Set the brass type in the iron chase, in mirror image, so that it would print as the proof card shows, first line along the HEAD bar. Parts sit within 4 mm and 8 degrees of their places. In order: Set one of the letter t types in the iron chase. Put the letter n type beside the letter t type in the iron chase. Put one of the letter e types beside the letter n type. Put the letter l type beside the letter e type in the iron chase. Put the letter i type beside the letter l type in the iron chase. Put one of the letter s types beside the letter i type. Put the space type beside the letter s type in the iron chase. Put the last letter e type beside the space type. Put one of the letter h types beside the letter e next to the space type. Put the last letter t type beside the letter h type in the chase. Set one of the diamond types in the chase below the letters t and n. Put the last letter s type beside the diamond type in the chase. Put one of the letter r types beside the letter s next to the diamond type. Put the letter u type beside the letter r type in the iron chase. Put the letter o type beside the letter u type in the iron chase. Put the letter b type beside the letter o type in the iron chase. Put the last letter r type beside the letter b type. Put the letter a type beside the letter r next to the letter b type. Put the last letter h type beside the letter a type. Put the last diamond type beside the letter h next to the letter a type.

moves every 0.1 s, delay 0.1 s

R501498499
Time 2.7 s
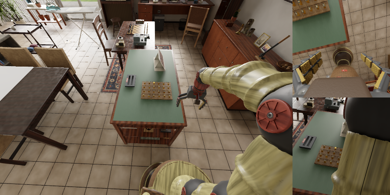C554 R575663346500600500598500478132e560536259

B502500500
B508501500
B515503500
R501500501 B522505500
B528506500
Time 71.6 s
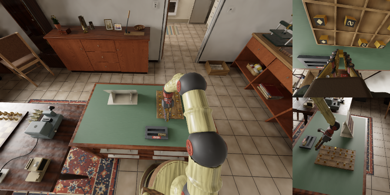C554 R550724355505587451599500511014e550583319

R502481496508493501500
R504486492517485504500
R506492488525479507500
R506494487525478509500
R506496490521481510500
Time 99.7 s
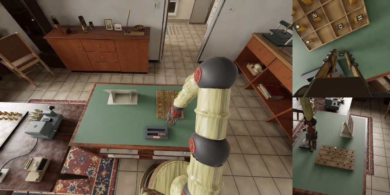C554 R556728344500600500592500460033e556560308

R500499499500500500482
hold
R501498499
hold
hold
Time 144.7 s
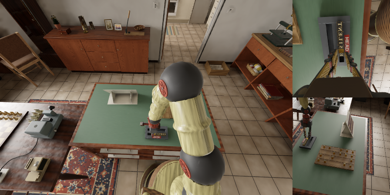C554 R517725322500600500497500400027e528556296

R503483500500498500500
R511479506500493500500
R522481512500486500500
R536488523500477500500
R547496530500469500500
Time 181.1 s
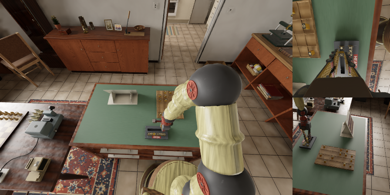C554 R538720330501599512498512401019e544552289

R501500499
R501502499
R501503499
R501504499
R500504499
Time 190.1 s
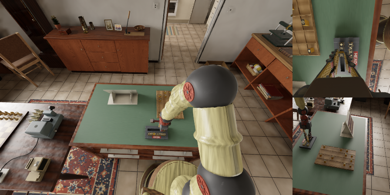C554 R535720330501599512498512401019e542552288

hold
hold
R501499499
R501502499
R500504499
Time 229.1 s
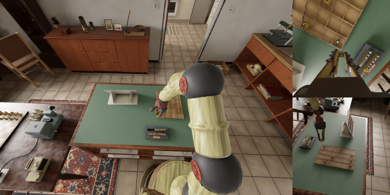C554 R528716352497600509537510408019e540555293

R482500449501527501500
R484502456501523501500
R490505471501516500500
R495508486500508500500
R499506496
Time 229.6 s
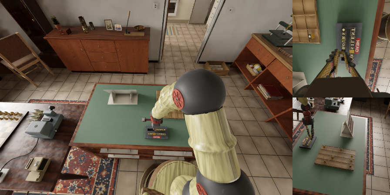C554 R520718331501599513499513401019e534553285

R501503499
hold
hold
R500498498
hold
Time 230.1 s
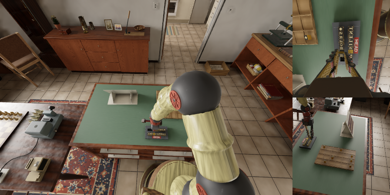C554 R520720330501599512498512401019e533554285

hold
hold
hold
R501499499
hold
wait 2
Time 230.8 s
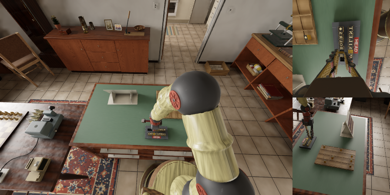C554 R520720330501599512498512401019e533554286

hold
R501501499
R501503499
R501505499
R501504499
R501504499
R500503499
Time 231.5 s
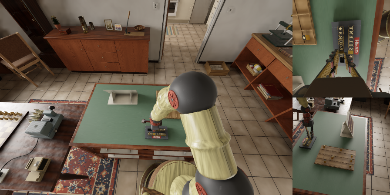C554 R520723330501599512498512401019e533557287

R500503499
R501502498
R502501497499500501500
R503500498497500500500
R503502501494500500500
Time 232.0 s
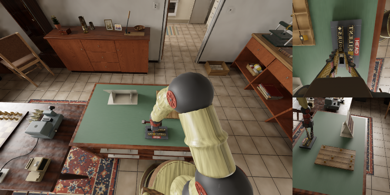C554 R520725330500599511498511401019e533558289

R502503502492500500500
R501502502493500501500
R500499500496500501500
hold
hold
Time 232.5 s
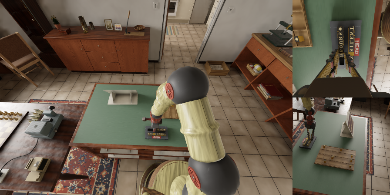C554 R520726331500600500498500400019e533559295

hold
R501499499500500500510
R501499499500500500507
hold
hold
hold
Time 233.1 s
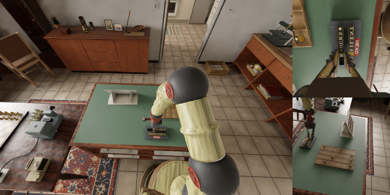C554 R520726331500600500498500400022e533559296

hold
R501498499
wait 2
R501491499500500500505
R502483501500499500500
R507479510500495500500
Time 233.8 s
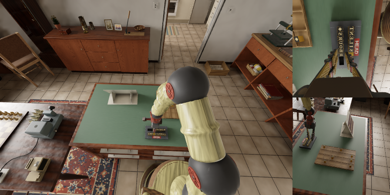C554 R520725331500600500498500400027e533558295

R514480521500491500500
R523488535500485500500
R531496546500480500500
R534499552500477500500
R535499552500476500500
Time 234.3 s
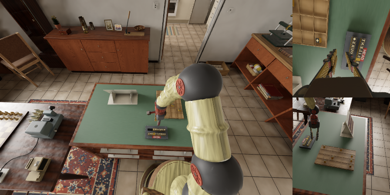C554 R531718349499600500524500403032e543559300

R535499551501476499500
R535499551501476499500
R534499552501476499500
R534499553501476500500
R535500552501476500500
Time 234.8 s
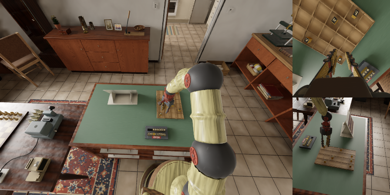C554 R549718377500600499564499423032e553569312

R535500552502476500500
R535499552502476499500
R535499552501476499500
R534499552501477500500
R534500552501477500500
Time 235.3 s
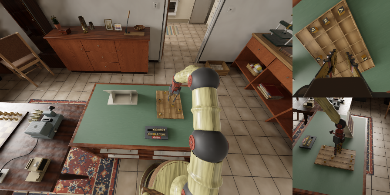C554 R568719406500600499591500459032e563587325

R534500551502477500500
R532500548502478500500
R525502536501483499500
R516504523501489499500
R507503511502494499500
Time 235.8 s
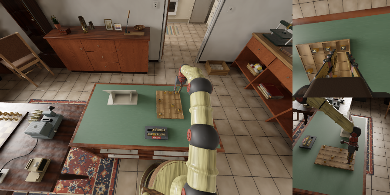C554 R583720430500600498600500495032e570611334

hold
R500498498
hold
hold
hold
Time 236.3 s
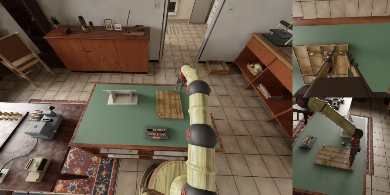C554 R584721432500600500600500498032e570611335

R501504498
R501509498
R500511497
R500507498
R500503498
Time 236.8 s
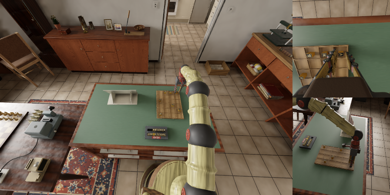C554 R584725432500600500600500498032e570614335

hold
R501498498500500501483
hold
hold
R500498498
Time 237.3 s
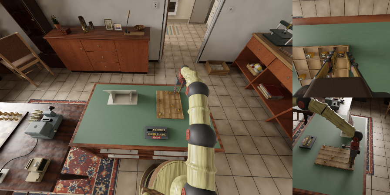C554 R584726432499600500600501498028e571615336

hold
hold
hold
R501498498500500500494
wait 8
R500497497
hold
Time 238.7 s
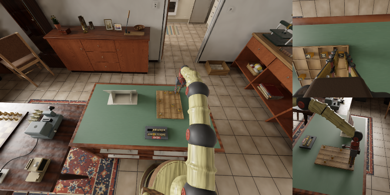C554 R584726432500600500600500498019e571614335

hold
hold
hold
R500490498
R500481497
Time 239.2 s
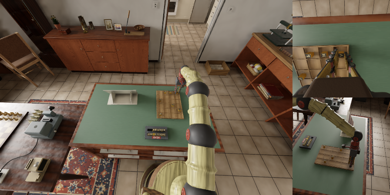C554 R584725431500600500600500498019e570613335

R497473494501502500500
R492473486500506500500
R482479472500512501500
R473489458500518502500
R466496449500521502500
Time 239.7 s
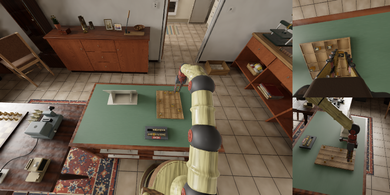C554 R576715420499600501598502481019e567593328

R464497446499523502500
R464498445499523502500
R465499446500524502500
R464499446500524502500
R464499445500523502500
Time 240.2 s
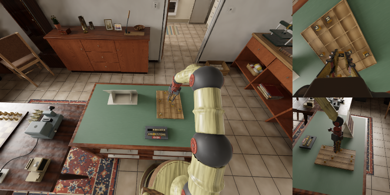C554 R557715392497600504580505441019e557572314

R464498445500523502500
R464498446501524502500
R464498446501524502500
R465499445501523502500
R465499446501523502500
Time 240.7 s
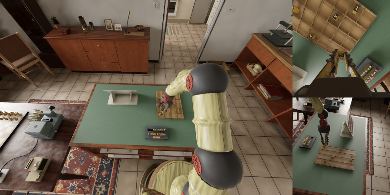C554 R538716363497600509547509412019e547559299

R465499446501524502500
R464499446501524501500
R465499447500523501500
R470501454500520501500
R476503463501516501500
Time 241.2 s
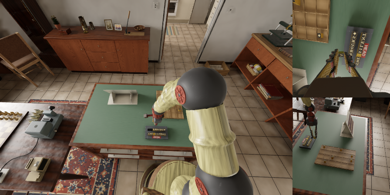C554 R520716336500599512507512401019e535553286

R486506478500510501500
R495507490
R500506497
R501502500500501500500
hold
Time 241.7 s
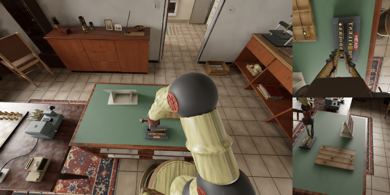C554 R516720330500599512497512401019e532555284

R500498498
R500498498
hold
hold
hold
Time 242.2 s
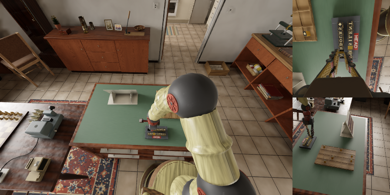C554 R516720330501599512497512401019e532555284

R501499500
hold
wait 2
R501499499
R501502499
R502504499
